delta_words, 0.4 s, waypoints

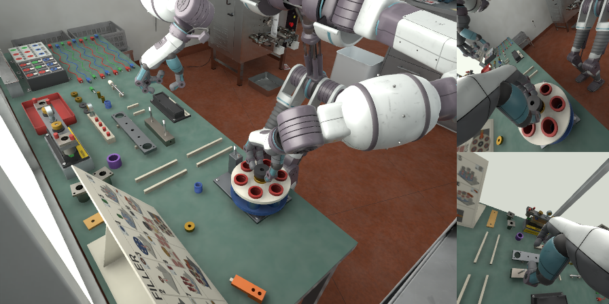R -186 485 814, 0 100 0, -95 0 -32, 26, tips 24 26 134, 25 90 136, 9 54 93. L 113 591 593, -2 100 -1, 50 0 -87, 38, tips 21 -28 153, 34 -87 154, 9 -87 154. Base. Camera 710, 2 67 75, 100 -3 0

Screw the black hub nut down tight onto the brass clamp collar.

R right 0 close 1t500500500i500500499m500500500 L right 0 cw 46 tipright 1 close 15t502491498i499509498m500506499 B500500500
